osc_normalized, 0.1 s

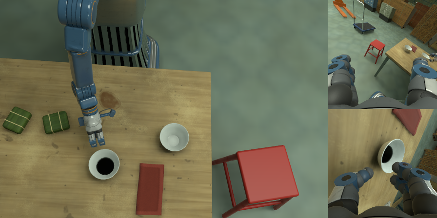R 33 -730 109, 19 -60 -78, 23 -74 63, 34, tips 0 -29 116, 15 27 117, -15 27 117. L 376 60 322, 49 -81 -33, -71 -59 39, 115, tips 0 72 116, 15 -71 117, -15 -71 117. Camera 230 -1072 1325, 4 37 -93, 100 4 6

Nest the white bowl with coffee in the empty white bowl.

[0.002, 0.001, -0.003, 0.000, 0.000, 0.000, 0.40, 0.000, 0.000, 0.000, 0.000, 0.000, 0.000, 0.000, 0.000, 0.000, 0.000, 0.000, 0.000, 0.000, 0.000, 0.000, -1.00, 0.000, 0.000, 0.000, 0.000, 0.000, 0.000, 0.000, 0.000, 0.000]
